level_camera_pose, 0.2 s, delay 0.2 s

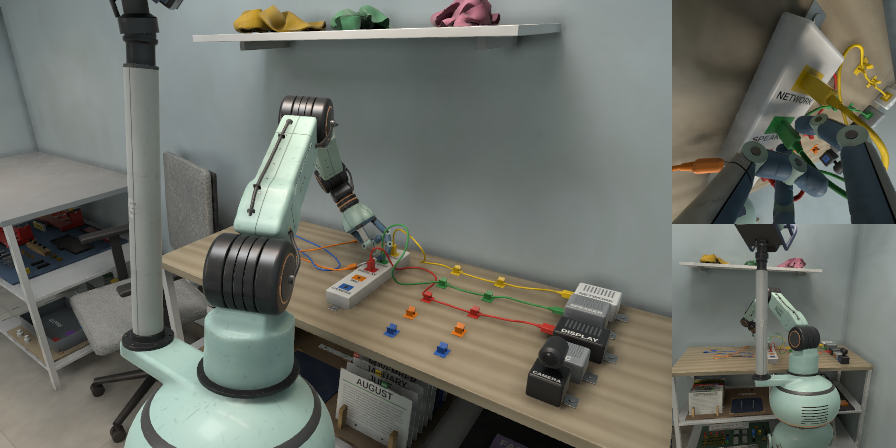R 101 567 1175, 50 77 -39, 61 -63 -47, 32, tips 0 29 102, 19 10 146, -19 11 147. Base. Camera 622, -1 37 93, 100 3 0
R525642544550577461561437453032t500500500i500500500m500500500 B500500500

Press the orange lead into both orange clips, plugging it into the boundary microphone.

R520631550537588470565452441032t500500501m500499499
